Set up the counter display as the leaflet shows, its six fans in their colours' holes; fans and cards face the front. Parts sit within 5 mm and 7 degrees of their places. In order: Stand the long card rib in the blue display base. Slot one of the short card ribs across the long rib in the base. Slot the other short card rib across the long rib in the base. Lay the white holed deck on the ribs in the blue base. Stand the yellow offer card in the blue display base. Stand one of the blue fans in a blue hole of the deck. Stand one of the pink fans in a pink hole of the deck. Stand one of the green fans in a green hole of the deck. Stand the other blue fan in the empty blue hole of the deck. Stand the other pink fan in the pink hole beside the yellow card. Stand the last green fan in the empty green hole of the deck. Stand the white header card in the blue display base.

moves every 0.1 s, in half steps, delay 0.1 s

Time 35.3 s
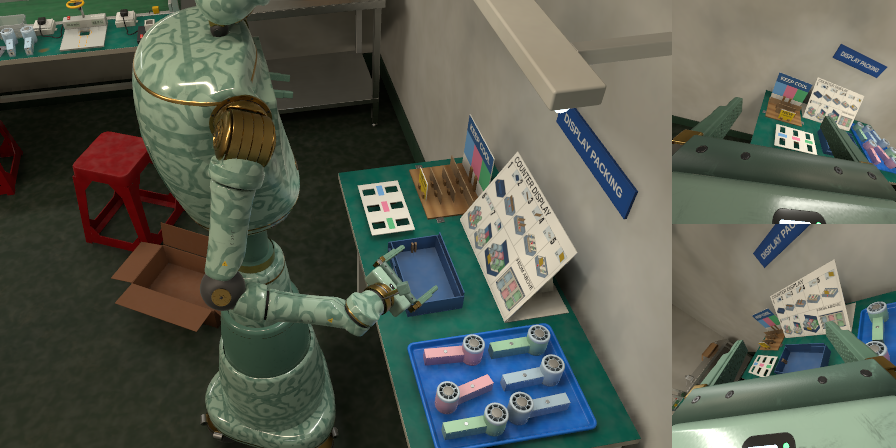C545 R539784498566518573561544434110e433753460 L456773674597521510514485402110e406692688

hold
L502498499
L508494493503504498500
L516486484509510492500
L525478475515514487500
L533468465523520480500
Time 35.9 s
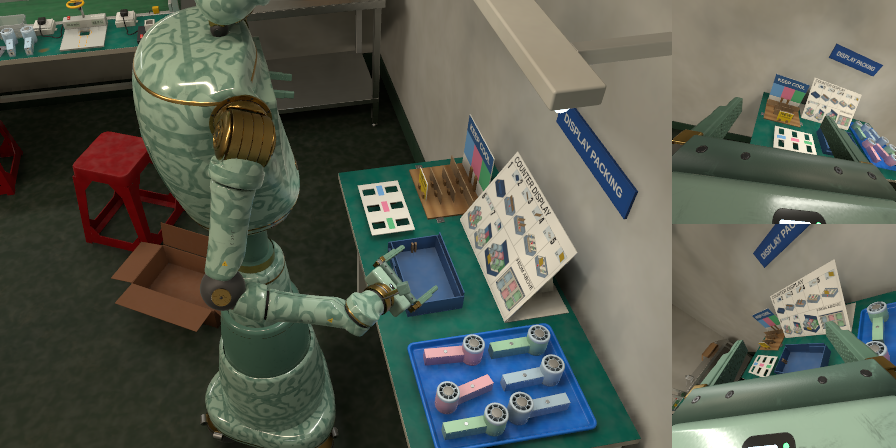C545 R539784498566518573561544434110e433753460 L458772673598518507510488401110e406692688

L539458455529524474500
L541448447537528468500
L542438440544530459500
L539430430550530451500
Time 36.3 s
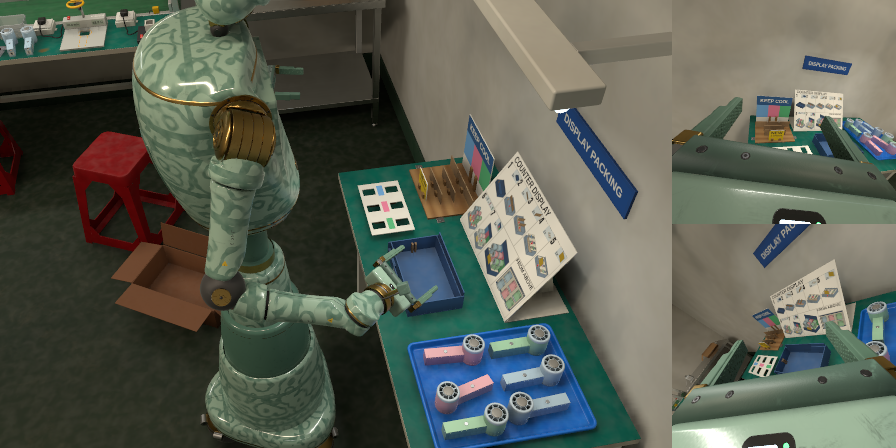C545 R539784498566518573561544434110e433753460 L467763663600499492492511401110e405694688

L532422422559528442500
L521418419566526433500
L507416415569524422500
L495420413570520412500
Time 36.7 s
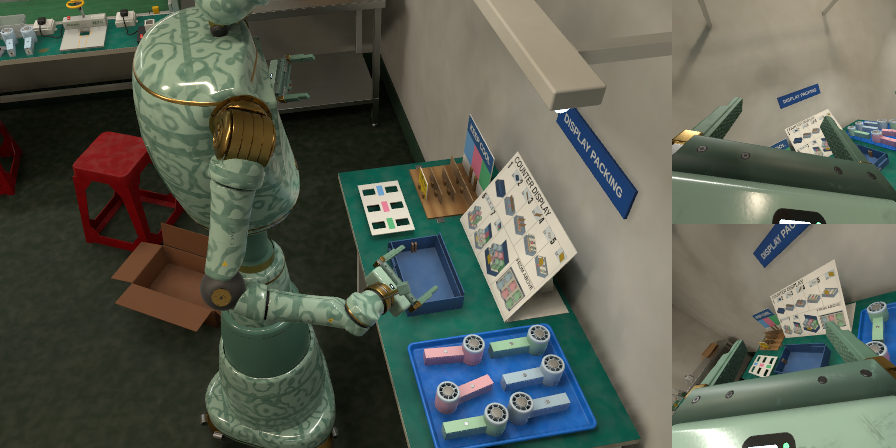C545 R539784498566518573561544434110e433753460 L474746646587468464487557419110e404698687

L481430414571514402500e507524496
L467444417572510391500
L459462424568506381500
L455482433563504375500
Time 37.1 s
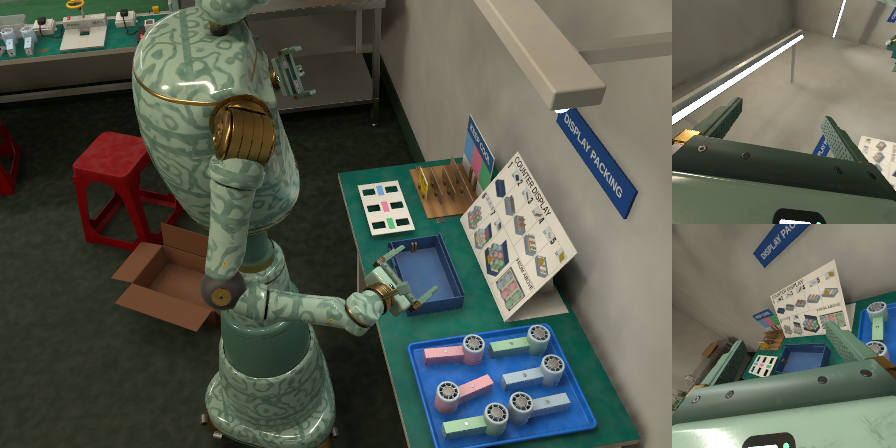C545 R539784498566518573561544434110e433753460 L470731627547446430537584460110e405703686

L454502443559504368500e517524497
L461524455554504364500
L474544471548506361500
L489556485544510358500
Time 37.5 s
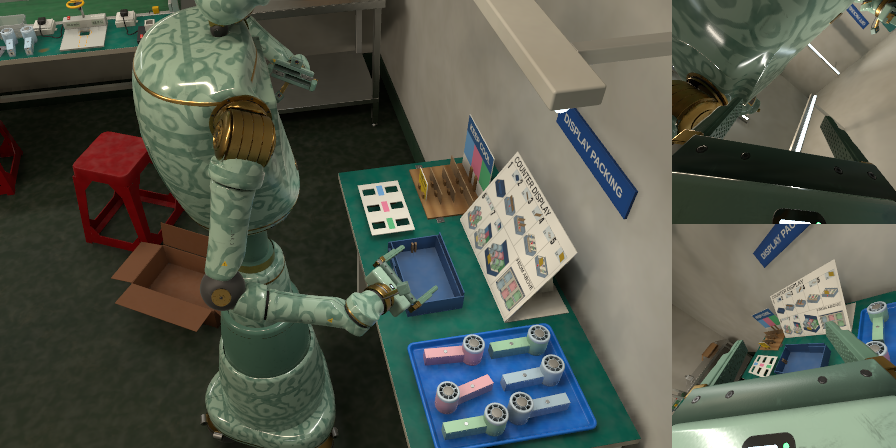C545 R539784498566518573561544434110e433753460 L461731615495462407596523486110e408709685

L507564501540516363500
L527568515538522368500e525520495
L548568528537528371500e524524493
L564560540538530380500e525518495
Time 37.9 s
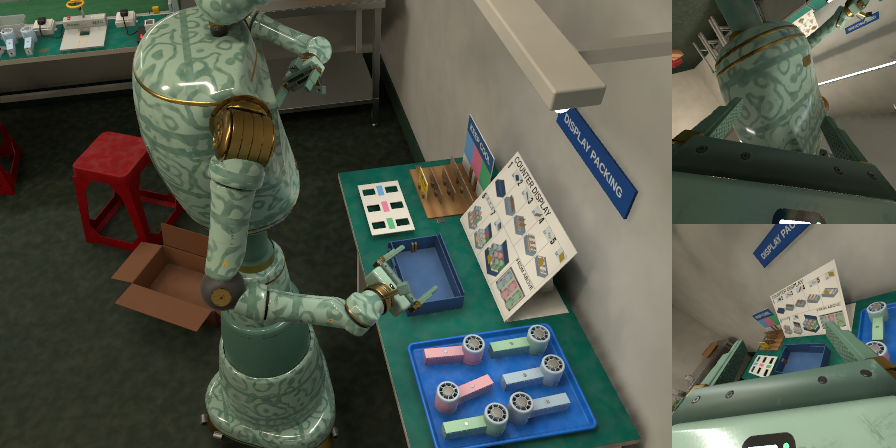C545 R539784498566518573561544434110e433753460 L463745614470514406567432468110e413714684

L574548550537534390500e524514498
L581534558538536400500e524512498
L587522561540534408500e523510496
L586508564542534419500e523508496
